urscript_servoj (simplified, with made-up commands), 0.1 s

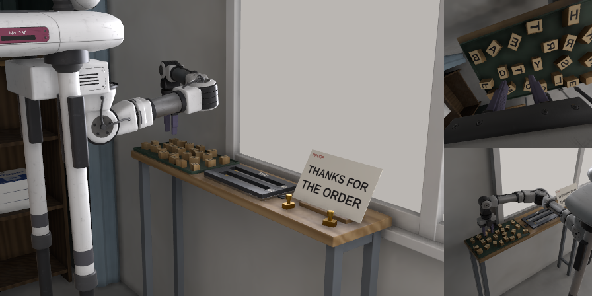R joints 5 96 -85 85 96 -95 83, 695 350 91, 0 1 -100, -6 -100 -1, 43. Torso joints 684. Base. Camera -407 -1441 564, 58 77 -25, 80 -60 0
servoj([0.0956, 1.6838, -1.4901, 1.4853, 1.6775, -1.6521, 1.4568])
rq_move(156)
set_torso([0.684])
set_base([0.000, 0.000, 0.0000])

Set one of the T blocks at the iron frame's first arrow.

servoj([0.0992, 1.6810, -1.4905, 1.4773, 1.6751, -1.6522, 1.4446])
set_base([0.000, 0.000, 0.0001])
